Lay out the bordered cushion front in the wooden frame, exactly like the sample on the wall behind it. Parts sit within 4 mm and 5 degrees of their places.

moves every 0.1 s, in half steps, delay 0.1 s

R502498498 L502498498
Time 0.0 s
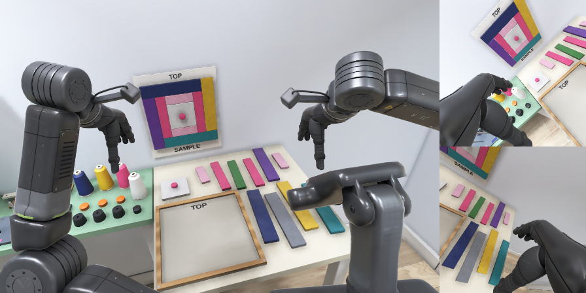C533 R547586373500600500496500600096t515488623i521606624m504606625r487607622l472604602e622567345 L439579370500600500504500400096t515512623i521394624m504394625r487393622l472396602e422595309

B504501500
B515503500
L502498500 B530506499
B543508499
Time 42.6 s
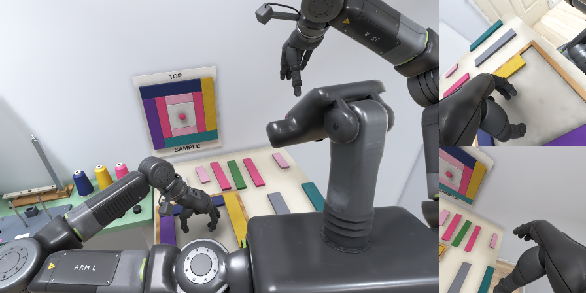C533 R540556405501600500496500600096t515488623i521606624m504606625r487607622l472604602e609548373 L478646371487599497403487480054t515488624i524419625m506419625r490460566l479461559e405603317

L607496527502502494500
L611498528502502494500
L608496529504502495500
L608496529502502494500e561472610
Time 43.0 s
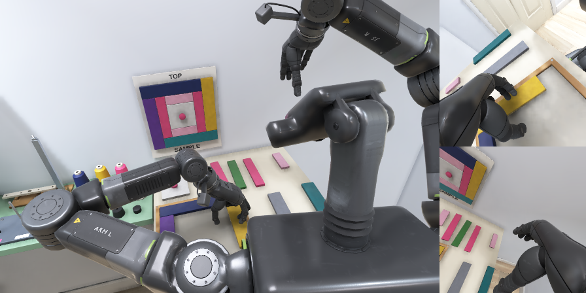C533 R540556405501600500496500600096t515488623i521606624m504606625r487607622l472604602e609548373 L500646377490599497402490481054t515488624i524419625m506419625r490460566l479461559e411596341

L608496529502502494500e568468602
L608496529502502494500
L607496529502502494500
L609498527502502494500
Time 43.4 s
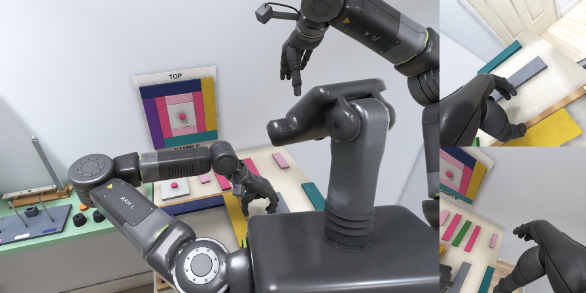C533 R540556405500600500496500600096t515488623i521606624m504606625r487607622l472604602e609548373 L521645383493600498402493483054t515488624i524419625m506419625r490460566l479461559e425590362

L608498529e590488576
L607496529504502495500e594484564
L607498529502502494500e597490557
L608494529502502494500
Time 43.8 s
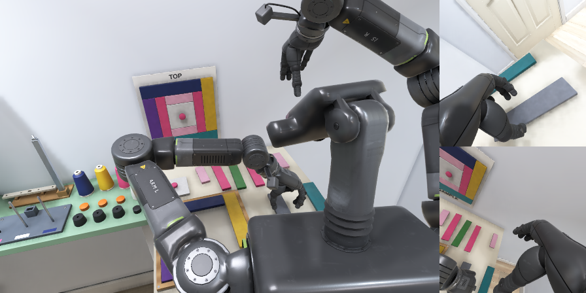C533 R541557405501600499496501600096t515488623i521606624m504606625r487607622l472604602e609548374 L543646388496600499401496484054t515488624i524419625m506419625r490460566l479461559e444587378

L605504528502502494500
L599510526
L578518521
L552522514e552512516
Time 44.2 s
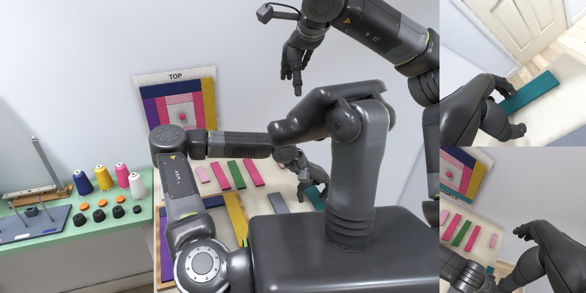C533 R541556404500600500496500600096t515488623i521606624m504606625r487607622l472604602e609548373 L564646394499600499401499486054t515488624i524419625m506419625r490460566l479461559e463588387

L525520507e527508507
L508510501
hold
hold
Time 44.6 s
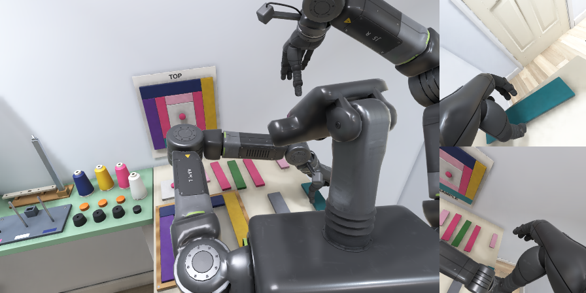C533 R541556404500600500496500600096t515488623i521606624m504606625r487607622l472604602e609548373 L572650396499600500401499486054t515488624i524419625m506419625r490460566l479461559e471590389

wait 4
L499498497
hold
hold
hold
L498510499
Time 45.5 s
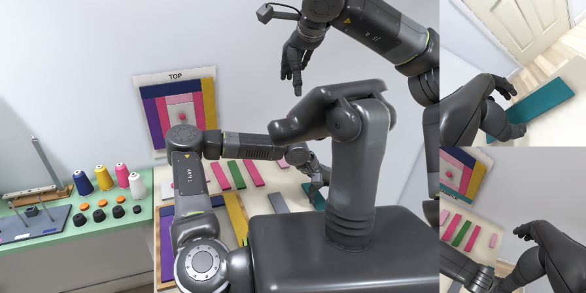C533 R541556405500600500496500600096t515488623i521606624m504606625r487607622l472604602e609548373 L572650396500600500401500486054t515488624i524419625m506419625r490460566l479461559e470590389

L498522499
L499528497
L499524497
hold
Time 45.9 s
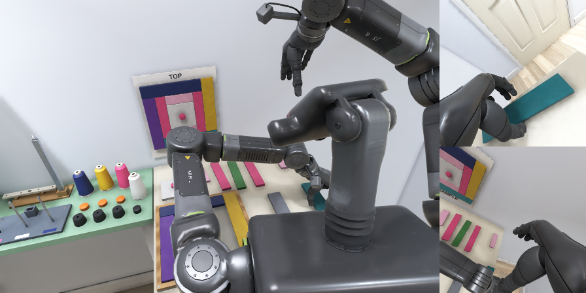C533 R541556405500600500496500600096t515488623i521606624m504606625r487607622l472604602e609548373 L571654396500600500401500486054t515488624i524419625m506419625r490460566l479461559e470592390

L501502498
L501498498
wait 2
Lt500494500i500506500m500506500
Lt500489500i500511500m500511500
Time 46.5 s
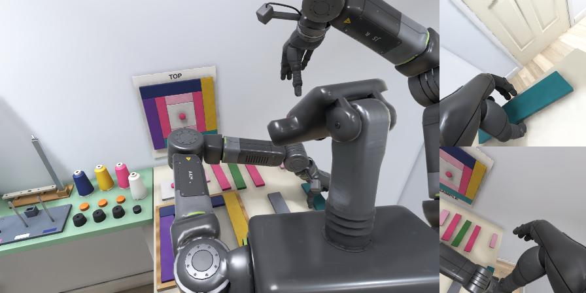C533 R541556405500600500496500600096t515488623i521606624m504606625r487607622l472604602e609548373 L571656396500600500401500486053t515488624i524419625m506419625r490460566l479461559e471593390

Lt500488500i500512500m500512500
Lt500500499i499500500m500500499
Lt501496499i499500499m500500499l500500499
Lt501490498i499502499m500502498r500500497l500500497
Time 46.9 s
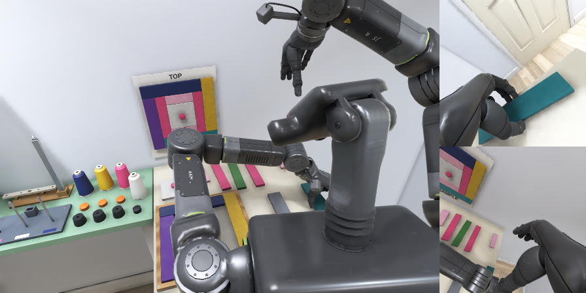C533 R541556404500600500496500600096t515488623i521606624m504606625r487607622l472604602e609548373 L571655396500600500401500486042t515483624i524426626m506426625r490460566l479461559e471593390

Lt501489499i500504499m500504499
Li500505499r500500497l501500497
L499482497t500489499i500507499m500506499r500500497l501499498
L497454497500502500500t500489498m500507499l501499498
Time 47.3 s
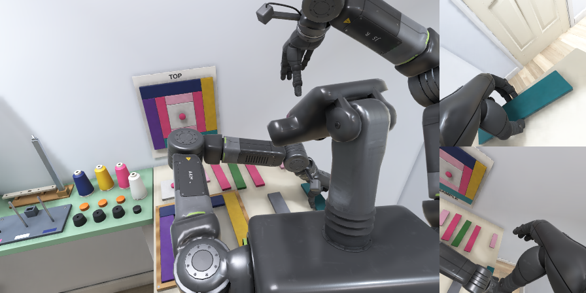C533 R541556405500600500496500600096t515488623i521606624m504606625r487607622l472604602e609548373 L571656396500600500401500486040t515481624i524426625m506425625r490460562l479460556e471593390

L491440495500504500500r500500497l500500498
L483452488500508500500e479482493
L472472482500514500500r500499497l500500498e471492492
L463482479500520500500e463504491
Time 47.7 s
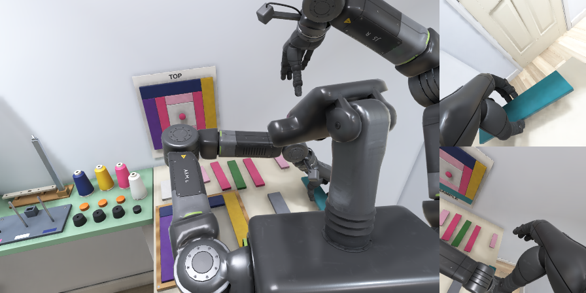C533 R541556404500600500496500600096t515488623i521606624m504606625r487607622l472604602e609548373 L569646395500600500401500490040t515481624i524426625m506426625r490460559l479460554e468589389

L452488473501526498500e453514488
L440492464499534497500t501488498r500499498l500499499
L432494459499538497500
L430496459499538496500
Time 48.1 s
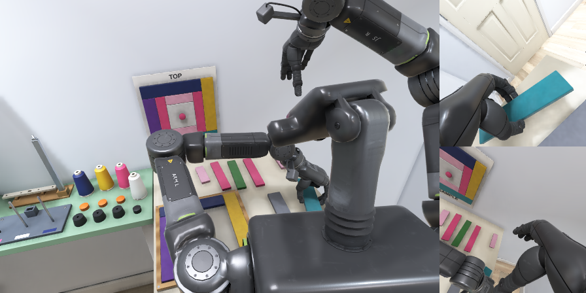C533 R541556404500600500496500600096t515488623i521606624m504606625r487607622l472604602e609548373 L559644389501600500400501509040t515481624i524426625m506426625r490459557l478459552e459592386

L430498459499538496500r500498499l500499499
L430500459497540497500
L431500461497540497500e450526472
L433498462497538497500
